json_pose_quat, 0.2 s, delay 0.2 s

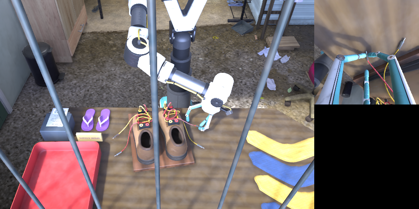R 494 -8 813, -12 -19 -97, 45 -89 12, 40, tips 0 -9 199, 9 5 199, -52 30 200. Base. Camera 1298 -304 1835, -69 8 -72, 14 99 -2
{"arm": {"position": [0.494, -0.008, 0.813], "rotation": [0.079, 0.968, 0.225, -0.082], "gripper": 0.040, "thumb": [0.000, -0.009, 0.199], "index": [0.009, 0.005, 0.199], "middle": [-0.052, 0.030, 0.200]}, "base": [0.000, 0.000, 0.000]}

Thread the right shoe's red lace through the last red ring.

{"arm": {"rotation": [0.080, 0.968, 0.224, -0.083], "gripper": 0.024, "thumb": [0.000, -0.006, 0.198], "index": [0.000, -0.003, 0.198], "middle": [-0.052, 0.030, 0.199]}}
